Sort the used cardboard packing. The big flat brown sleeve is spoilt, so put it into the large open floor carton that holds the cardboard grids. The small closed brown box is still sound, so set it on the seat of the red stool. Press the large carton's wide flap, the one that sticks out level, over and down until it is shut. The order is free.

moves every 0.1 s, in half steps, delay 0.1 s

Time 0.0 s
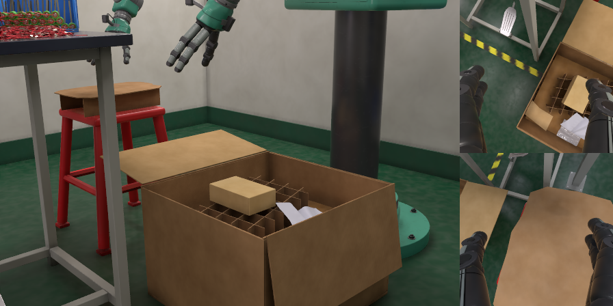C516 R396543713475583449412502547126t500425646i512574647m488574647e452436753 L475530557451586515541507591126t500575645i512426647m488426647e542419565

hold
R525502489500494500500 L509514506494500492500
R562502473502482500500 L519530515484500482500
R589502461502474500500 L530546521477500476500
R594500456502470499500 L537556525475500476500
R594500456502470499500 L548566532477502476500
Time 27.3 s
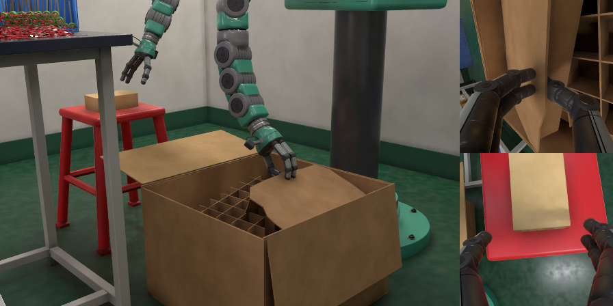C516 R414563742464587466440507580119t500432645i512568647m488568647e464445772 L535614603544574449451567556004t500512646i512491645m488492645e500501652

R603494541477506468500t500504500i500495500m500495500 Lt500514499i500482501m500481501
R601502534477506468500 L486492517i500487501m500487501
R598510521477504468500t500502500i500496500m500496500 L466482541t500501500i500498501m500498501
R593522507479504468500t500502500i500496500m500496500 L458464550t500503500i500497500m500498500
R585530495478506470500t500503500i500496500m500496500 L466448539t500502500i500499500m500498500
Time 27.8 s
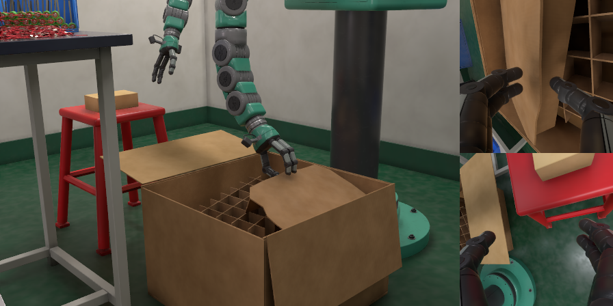C516 R440562750484586451450536579108t500437646i512562647m488562647e467442793 L532612607544574449451567556034t500526645i512475646m488475646e498498655

R576540481478506472500t500503500i500496500m500496500 L480422522t500508500i500492500m500492500
R567552468480506473500t500504500i500496500m500496500 L492400506t500501500i500499500m500498500e497398487
R562564453480506473500i500496500m500495500 L501396488500500498500t500505500i500494500m500495500
R555570443481506475500t500504500i500496500m500495500 L506406475500504498500t500501500i500499500m500499500
R554574435481504475500i500496500m500495500 L508422450500508498500t500507500i500493500m500493500
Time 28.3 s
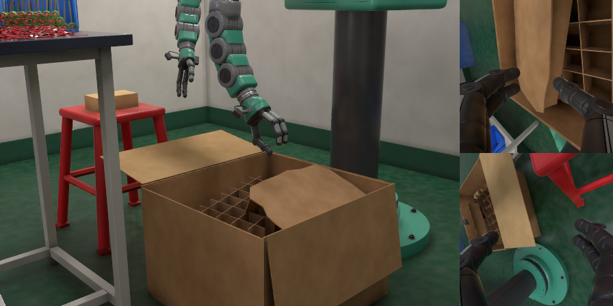C516 R460573744501577437466560573097t500442646i512556647m488556647e466457796 L527592612543575450451566557042t500530645i512471647m488471646e496476654

R550574434483506477500t500504500i500495500m500495500 L514438431500512498500t500502500i500499500m500499500
R552576434483506477500i500495500m500495500 L517452410500516498500t500506500i500494500m500494500
R553574432481506477500t500503500i500496500m500497500 L522464398502520499500t500501500i500499500m500499500
R536554453488506483500t500503500 L520470390502522500500t500506500i500493500m500493500
R518524477t500504500 L522472388502522500500t500501500i500499500m500499500
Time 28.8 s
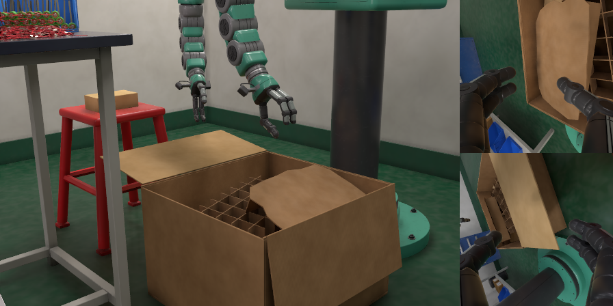C516 R474593726514564424485577562086t500446646i512549647m488549647e464485783 L530576594535576446459565564054t500536645i512465647m488465646e504460628

R503504497t500501500m500499500 L520470390502522500500t500506500i500494500m500494500
Rt500504500i500496500m500495500 L522470390504522499500t500501500i500499500m500499500
Rt500502500i500499500m500499500 L521472392504522501500t500506500i500493500m500494500
Ri500501500m500501500 L520470390504522501500t500501500i500499500m500499500e562466393
Ri500501500m500502500 L519470392504522501500t500506500i500494500m500494500
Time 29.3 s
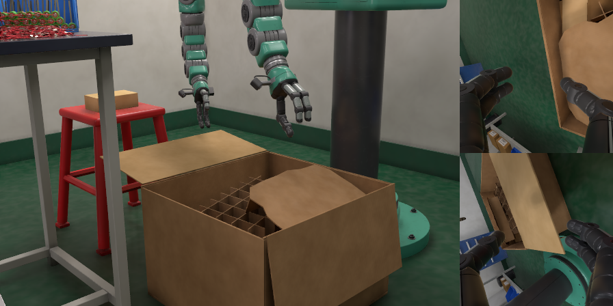C516 R476596724515562423488579561079t500451646i512547647m488546647e464489781 L536569565523579443472562574063t500541645i512460647m488461646e521451595

Ri500501500 L522472390504522501500t500501500i500499500m500499500
L521472392503522503500t500506500i500494500m500493500
L522470390501524502500t500503500i500499500m500499500
L522468390502524500500t500506500i500494500m500494500
L521470392504522501500t500510500i500490500m500490500
